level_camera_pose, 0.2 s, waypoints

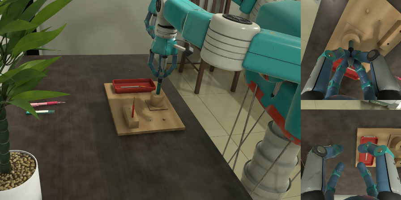R 60 321 995, 0 100 1, -49 1 -87, 39, tips 0 -26 124, 26 0 123, 0 26 123, -27 0 123. L 73 385 796, -1 100 0, 4 0 -100, 7, tips 0 10 122, 11 0 122, 0 -10 123, -10 0 122. Base. Camera 516, 5 52 85, 99 -10 0
R515580499500600501451501413039t500500500i500500500m500500500r500500500 L518596449499600500504500400007t500500500i500500500m500500500r500500500 B500500500

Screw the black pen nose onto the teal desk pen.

Rm500500501 L518596449499600500501500400000t499488493i483504490m498518489r519504488
